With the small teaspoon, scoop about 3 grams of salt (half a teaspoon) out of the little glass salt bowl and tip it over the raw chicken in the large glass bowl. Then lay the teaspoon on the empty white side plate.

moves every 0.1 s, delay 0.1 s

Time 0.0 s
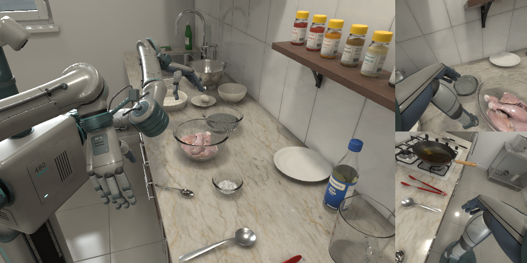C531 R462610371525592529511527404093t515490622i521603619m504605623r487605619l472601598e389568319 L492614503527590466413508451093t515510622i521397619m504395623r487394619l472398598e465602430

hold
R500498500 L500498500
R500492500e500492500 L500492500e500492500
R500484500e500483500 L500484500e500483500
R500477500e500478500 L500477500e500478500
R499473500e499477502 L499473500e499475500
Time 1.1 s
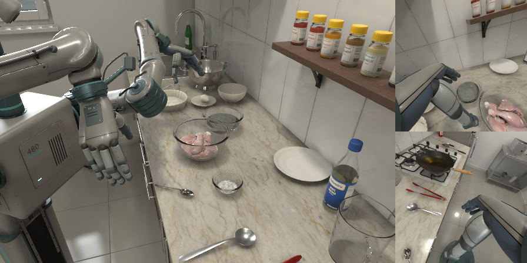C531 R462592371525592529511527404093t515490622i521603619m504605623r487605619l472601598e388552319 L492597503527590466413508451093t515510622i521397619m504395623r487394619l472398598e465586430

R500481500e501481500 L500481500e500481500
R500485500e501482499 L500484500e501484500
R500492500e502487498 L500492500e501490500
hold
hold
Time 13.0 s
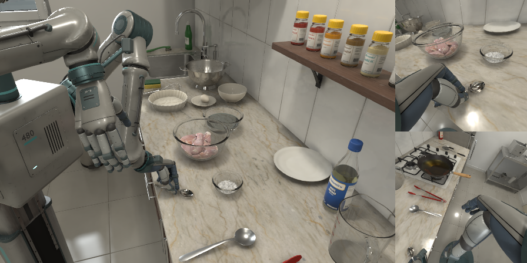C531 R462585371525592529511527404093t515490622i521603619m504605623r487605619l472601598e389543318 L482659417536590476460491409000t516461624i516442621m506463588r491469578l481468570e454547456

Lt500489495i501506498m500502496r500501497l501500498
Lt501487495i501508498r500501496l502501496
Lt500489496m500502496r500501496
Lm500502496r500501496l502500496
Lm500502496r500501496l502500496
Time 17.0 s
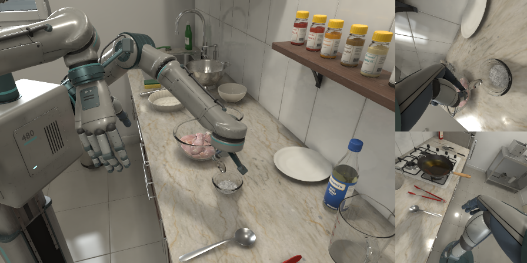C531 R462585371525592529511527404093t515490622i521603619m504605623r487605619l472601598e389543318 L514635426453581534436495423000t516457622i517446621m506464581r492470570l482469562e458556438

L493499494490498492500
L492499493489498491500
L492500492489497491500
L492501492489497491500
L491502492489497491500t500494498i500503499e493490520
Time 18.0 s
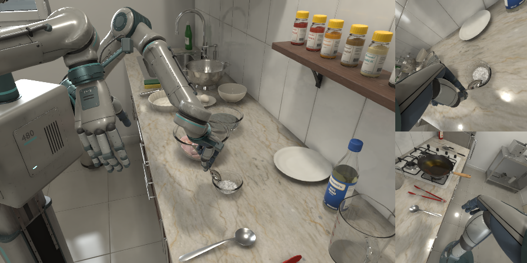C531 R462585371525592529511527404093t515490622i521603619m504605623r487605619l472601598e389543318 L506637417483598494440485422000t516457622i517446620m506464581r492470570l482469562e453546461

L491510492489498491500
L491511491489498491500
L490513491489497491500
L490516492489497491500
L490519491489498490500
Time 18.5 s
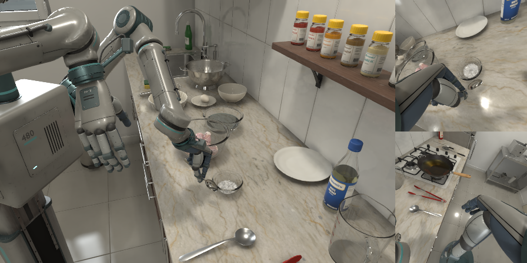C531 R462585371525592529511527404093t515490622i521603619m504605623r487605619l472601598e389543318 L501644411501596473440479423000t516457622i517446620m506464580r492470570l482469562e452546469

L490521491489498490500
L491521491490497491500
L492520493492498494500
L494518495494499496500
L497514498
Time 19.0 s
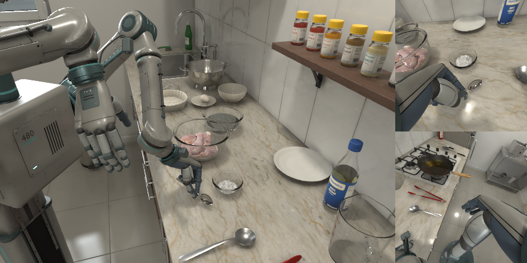C531 R462585371525592529511527404093t515490622i521603619m504605623r487605619l472601598e389543318 L497654406516589457439474425000t516457622i517446620m506464580r492470570l482469562e455550470

L500510500499499499500
L501505500
L500502500
hold
hold
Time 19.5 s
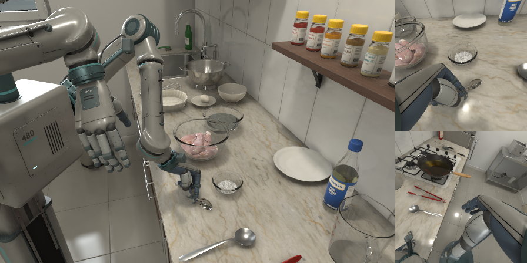C531 R462585371525592529511527404093t515490622i521603619m504605623r487605619l472601598e389543318 L497658405518588455439474425000t516457622i517446620m506464580r492470570l482469562e457552468

Lt500497499i500501500m500501499r500500499
Lt500501500i500499500m500500501r500500501l501500500
Lt500502500i500498501m501500500r499500500l499500500
Lt500504500i500496501m500500499r500500499l499500500
Lt499511500i498490502m500500501r500500502l500500502
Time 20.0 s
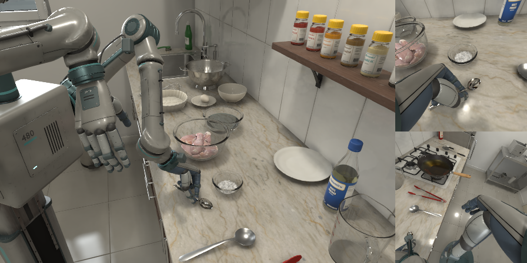C531 R462585371525592529511527404093t515490622i521603619m504605623r487605619l472601598e389543318 L497658406518588455439474425000t516459623i517444621m507464581r492470570l482469562e457552468

Lt499515500i498486502m500500502r500499503l501499502
Li498488501m500500505l500499504
Li499494500m500500505r500499503l500499502
Li500498500r500499503l500499502
Ll500499502
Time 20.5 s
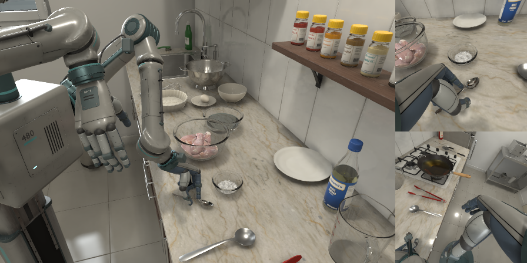C531 R462585371525592529511527404093t515490622i521603619m504605623r487605619l472601598e389543318 L497658406518588455439474425011t515474622i515431623m507464586r492469574l482468566e457552468

Lr500500503l500500504
hold
Li500498500l501500503
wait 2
Ll500500501
hold
L500500500502497499500
L499499500505492497500
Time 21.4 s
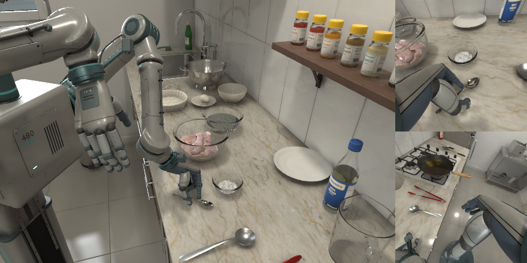C531 R462585371525592529511527404093t515490622i521603619m504605623r487605619l472601598e389543318 L497658406518588456440474424012t515474622i515430623m506464586r492469578l482468570e457552468

L499499499507488496500
L498499499508486495500i500501500
L498500500507487495500
L499501500506490497500
L500501500503494498500
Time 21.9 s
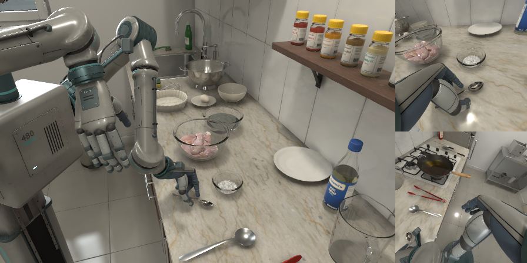C531 R462585371525592529511527404093t515490622i521603619m504605623r487605619l472601598e389543319 L497658406534590473457489411012t515475622i515430623m506464586r492469578l482468570e457551454

L500501500501498499500
hold
hold
Lt500495499i500503500
L500501500
Li500504500
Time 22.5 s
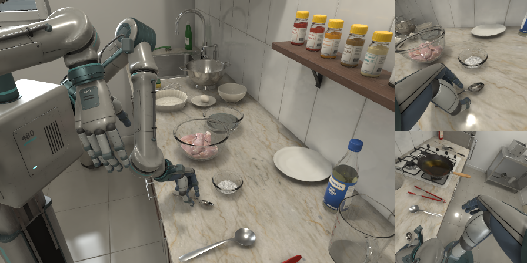C531 R462585371525592529511527404093t515490622i521603619m504605623r487605619l472601598e389543318 L497658406535590475459491409010t515473622i515431623m506464586r492469578l482468570e457551451

L500502500i500502500
Lt500494498i501506499m500501498r500500497l501500498
L500502500t500499500i500502500m500499500r499500500l501500500
Lt500495499i501506499m500500498r500500498l501500499
L500502500t501495499i501507499m500502496r500501496l501501496
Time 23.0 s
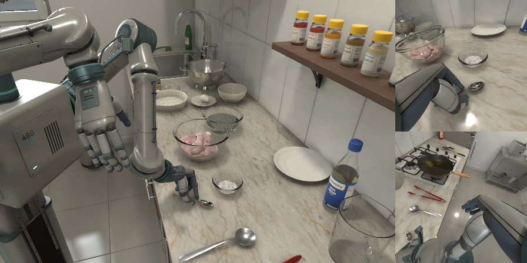C531 R462585371525592529511527404093t515490622i521603619m504605623r487605619l472601598e389543318 L497659406535590475459491409002t515467621i516437622m507464586r491469577l482468569e457552451

Lt500503501i500497500m500500501r500500501l500499501
L500502500t499504502i499495501
Ll500499502
L500500500l500500502
Li499495501
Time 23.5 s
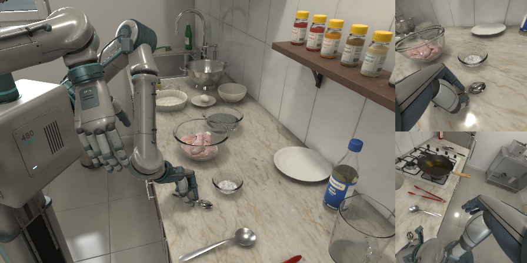C531 R462585371525592529511527404093t515490622i521603619m504605623r487605619l472601598e389543318 L497659406536590475459491409003t515469622i516438622m506464586r491469578l482468570e458552450

hold
Lt500500499
Li499496500
Lr500500499
Li499496500
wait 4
Li499496500
hold
hold
L500500501
L500498501
hold
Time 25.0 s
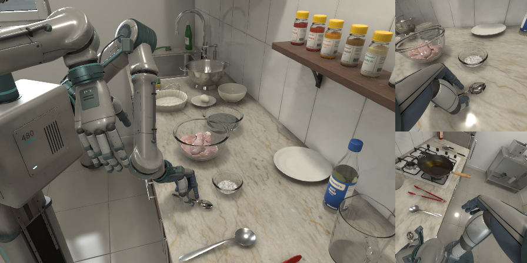C531 R462585371525592529511527404093t515490622i521603619m504605623r487605619l472601598e389543318 L497659406535590476459491409006t515469622i515433623m506464586r491469578l482468571e457552450

Li500502500
Li500503500
hold
Lt500496500i501505499
L500500499i501505499
L500500498i500503500
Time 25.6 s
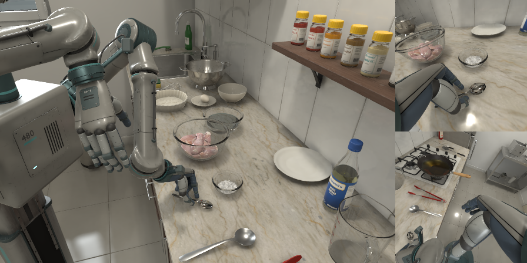C531 R462585371525592529511527404093t515490622i521603619m504605623r487605619l472601598e389543318 L497659406535590475459491409004t515469622i515435623m506464586r491469578l482468571e457551451

Lt500497500i500498500
Lt500497501
Lt500497500i501503499
Lt500496500
Lt500495500i500502500
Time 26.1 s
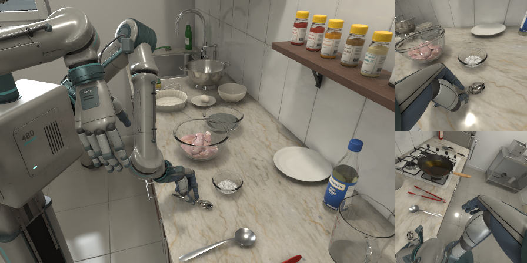C531 R462585371525592529511527404093t515490622i521603619m504605623r487605619l472601598e389543318 L497659406535590475459491409000t515463622i516437622m506464586r491469578l482468571e457552450

Li499496501
Lt500496500i499495501
Lt500495500i500502500
hold
Li501505499
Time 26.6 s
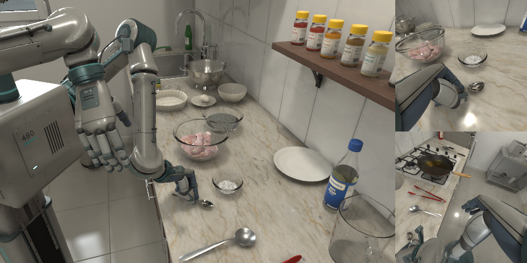C531 R462585371525592529511527404093t515490622i521603619m504605623r487605619l472601598e389543318 L497659406535590475459491409000t516460623i516437622m506463587r491469578l482468571e457551450

Li500505499
hold
Lt499497498
Lt500492497i500501500m500501499r500500499l501500500
Lt501487495i501505499m500502496r500501496l501500497
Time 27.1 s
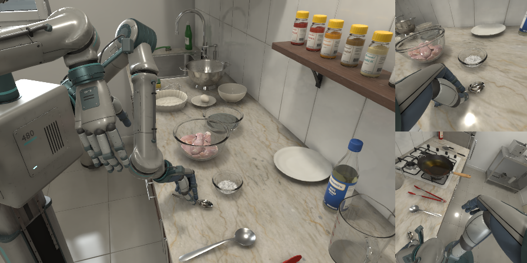C531 R462585371525592529511527404093t515490622i521603619m504605623r487605619l472601598e389543318 L497659406535590475459491409000t516461624i516442621m506463587r491469578l482468571e457551450

Lt501487495i501506499m500502496l502501496
Lt500487495i501508498m500502496r500501496
Lm500502496r500501496l502500496
Lm500502496r500501496l502501496
Lm500502496r500501496
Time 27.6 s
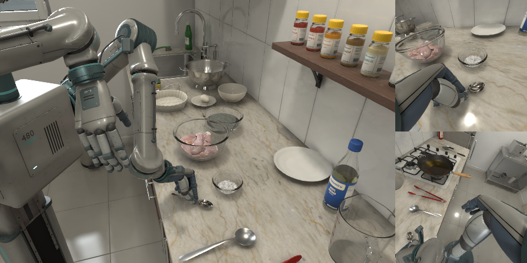C531 R462585371525592529511527404093t515490622i521603619m504605623r487605619l472601598e389543318 L497659406535590475459491409000t516459623i517443621m506463585r492470574l483469566e457552450

Lm500502496r500501496l501501496
hold
Lm501501496r500501496l500500497
Lt501487495m501501496r500501496l500500498
L500498500
L500497500m500501496r500500496l500499498
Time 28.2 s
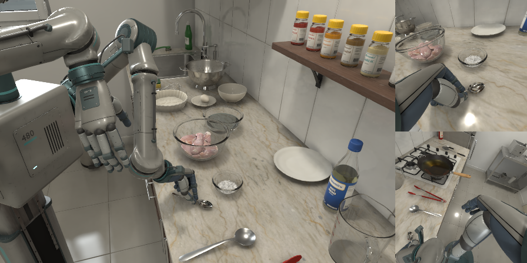C531 R462585371525592529511527404093t515490622i521603619m504605623r487605619l472601598e389543318 L497659406535590475459491409000t515459623i517443621m507464580r492472568l483470559e457552450

L500495500
L500493500
L500491500m500501496r500500497
L500488500
L501481501501500502500t502488496m500501496
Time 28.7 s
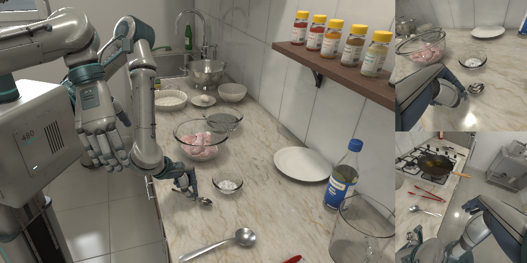C531 R462585371525592529511527404093t515490622i521603619m504605623r487605619l472601598e389543318 L497655406535590475459491409000t515458623i517443621m506465577r492472565l483469557e456550452

L503476503503501504500
L508475506506503508500m500501497r500499498
L511478510508504512500
L512483511509505514500
L512487511510505514500m500501498
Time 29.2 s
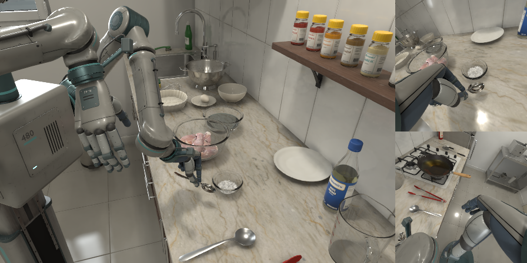C531 R462585371525592529511527404093t515490622i521603619m504605623r487605619l472601598e389543318 L500643410521596483456494410000t516458623i517443621m506465573r492471564l483469557e452545458

L512490511510505514500
L512492511510505514500
L512493510509505514500m501501498
L512494511509505515500
L512495511510506514500
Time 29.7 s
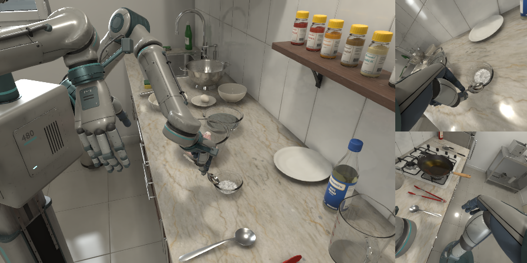C531 R462585371525592529511527404093t515490622i521603619m504605623r487605619l472601598e389543318 L505638416493600501449497414000t516458623i517443621m507466572r492471564l483469557e452545456

L512496511510506514500
L511496510510505514500
L512496510510505514500
L512498510509506514500
L511499511509505514500
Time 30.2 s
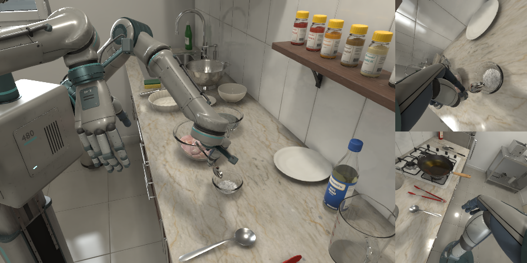C531 R462585371525592529511527404093t515490622i521603619m504605623r487605619l472601598e389543318 L511636423468593521442498419000t516458623i517443621m507466572r492471564l483469557e455550448

L509498509508505512500
L508498507507504510500
L506499506506503507500
L504500504504502505500
L502500502502501503500
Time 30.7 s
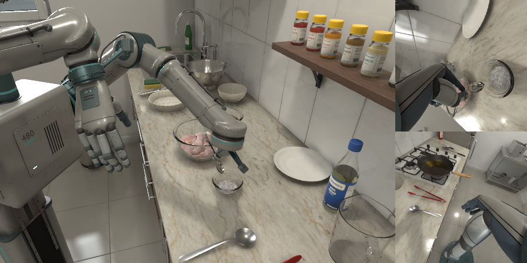C531 R462585371525592529511527404093t515490622i521603619m504605623r487605619l472601598e389543318 L515635427453581535437497423000t516458623i517443621m507466572r492471564l483469557e458556439

L501500501
hold
L500500501500501500500
hold
hold
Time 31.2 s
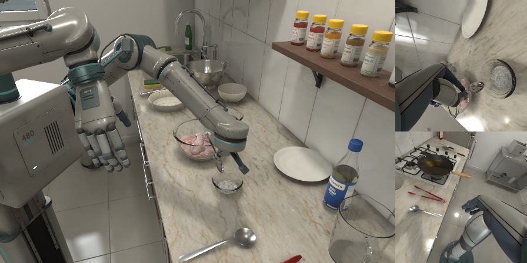C531 R462585371525592529511527404093t515490622i521603619m504605623r487605619l472601598e389543318 L515634428452580536436496423000t516458623i517443621m507466572r492471564l483469557e458557438

L500509499504501503500
L500519499507503505500
L501522499505502504500
L501519499503501502500
L501516499501500500500
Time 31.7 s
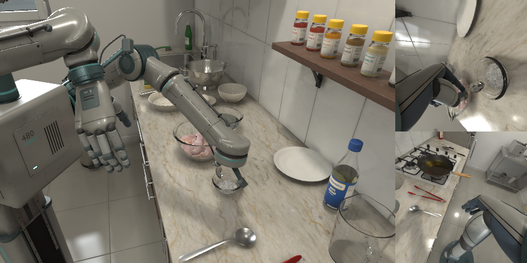C531 R462585371525592529511527404093t515490622i521603619m504605623r487605619l472601598e389543318 L515642428449574543434498425000t516458623i517443621m507466572r492471564l483469557e460563434

L501513499498500498500
L502509498496500496500
L504506497495500495500
L504504497494500493500
L503503497493500492500
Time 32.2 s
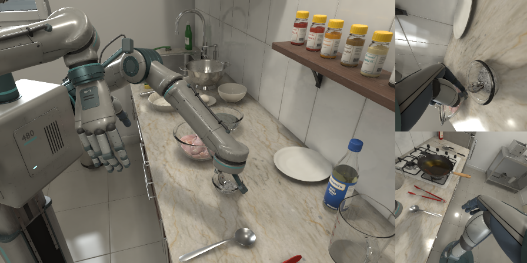C531 R462585371525592529511527404093t515490622i521603619m504605623r487605619l472601598e389543318 L517647427453579539434498425000t516458623i517443621m507466572r492471564l483469557e462565435

L502503498492500491500
L501503500490500490500e497486518
L501503500489500489500
L501502499489500489500
L500503500489500488500
